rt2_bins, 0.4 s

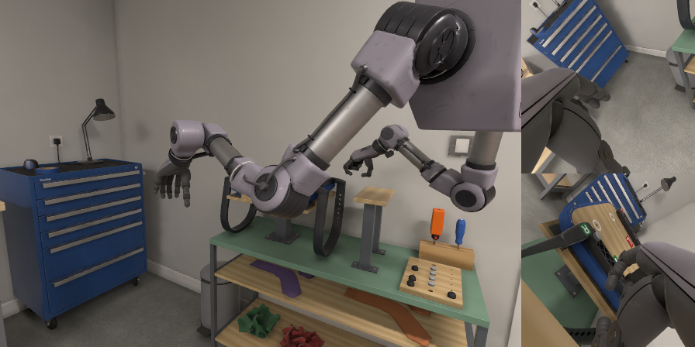R 483 -286 1061, 28 -19 -94, 82 55 13, 20, tips 15 22 109, 23 71 110, 5 43 74, -11 40 66, -27 38 60. L 593 424 1038, 0 0 -100, -100 0 0, 96, tips 15 12 123, 26 -105 124, 5 -106 125, -16 -106 122, -40 -102 103. Base. Camera -222 715 1263, 80 -58 -17, -58 -81 2

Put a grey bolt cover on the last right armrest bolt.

0 84 94 122 127 107 74 202 128 128 128 128 128 128 128 128 128 128 128 128 128 128 128 128 128 128 128 128 128 0 128 128 128 128 128 128 128 128 128 128 128 128 128 128 128 128 128 128
